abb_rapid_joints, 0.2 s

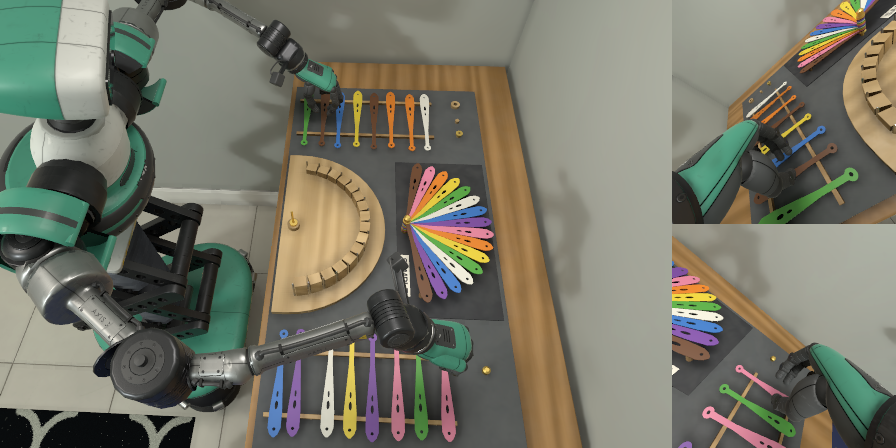R joints 104 44 -85 63 77 -61 19, 720 -314 934, -1 0 -100, 100 3 -1, 20, tips 15 29 124, 24 65 125, 6 64 125, -10 40 66, -21 39 59. L joints 97 91 -89 127 63 -57 43, 481 323 873, 1 1 -100, -100 4 -1, 19, tips 15 -31 124, 24 -64 125, 6 -64 125, -10 -41 65, -21 -39 59. Torso joints 178. Base. Camera 557 -574 1768, -3 52 -85, 100 4 -1
T_ROB_R: MoveAbsJ [103.7,44.5,-85.2,62.6,77.1,-61.1,18.8], vmax, fine, tool0;
T_ROB_R: g_MoveTo 20.2;
T_ROB_R: Set_thumb [15.2,29.1,124.5];
T_ROB_R: Set_index [23.7,64.7,125.5];
T_ROB_R: Set_middle [6.0,63.7,125.4];
T_ROB_R: Set_ring [-9.7,40.2,65.6];
T_ROB_R: Set_little [-21.3,38.9,59.1];
T_ROB_L: MoveAbsJ [97.2,90.6,-89.1,127.4,63.0,-57.2,42.5], vmax, fine, tool0;
T_ROB_L: g_MoveTo 18.6;
T_ROB_L: Set_thumb [15.3,-30.7,123.8];
T_ROB_L: Set_index [23.6,-64.4,124.8];
T_ROB_L: Set_middle [5.8,-64.2,124.7];
T_ROB_L: Set_ring [-9.8,-40.6,65.2];
T_ROB_L: Set_little [-21.2,-38.7,58.9];
Set_torso [177.9];
Set_base [0.0,0.0,0.0];

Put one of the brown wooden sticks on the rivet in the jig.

T_ROB_R: MoveAbsJ [102.0,42.5,-87.7,59.1,78.1,-56.8,18.0], vmax, fine, tool0;
T_ROB_R: g_MoveTo 20.0;
T_ROB_R: Set_index [23.8,64.3,124.7];
T_ROB_R: Set_middle [6.0,63.9,125.5];
T_ROB_R: Set_ring [-9.8,40.3,66.2];
T_ROB_R: Set_little [-21.1,38.9,59.0];
T_ROB_L: MoveAbsJ [96.3,90.5,-89.8,127.2,61.7,-56.1,43.2], vmax, fine, tool0;
T_ROB_L: g_MoveTo 18.2;
T_ROB_L: Set_thumb [15.3,-29.7,124.8];
T_ROB_L: Set_index [23.6,-64.4,125.8];
T_ROB_L: Set_middle [5.8,-64.2,125.7];
T_ROB_L: Set_ring [-9.8,-40.6,66.2];
T_ROB_L: Set_little [-21.2,-38.7,59.9];
Set_base [-0.2,0.0,0.0];
